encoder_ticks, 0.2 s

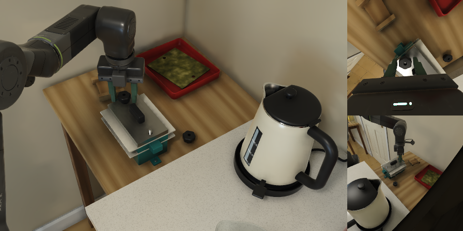R joints 33 41 61 0 77 167, 520 -374 110, 0 0 -100, -34 -94 0, 43. Torso joints 374. Camera -223 -273 838, 65 -21 -73, -28 -96 3
2421,2518,2743,2047,2929,3946,43,374

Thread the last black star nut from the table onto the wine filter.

2422,2510,2727,2047,2955,3943,43,374
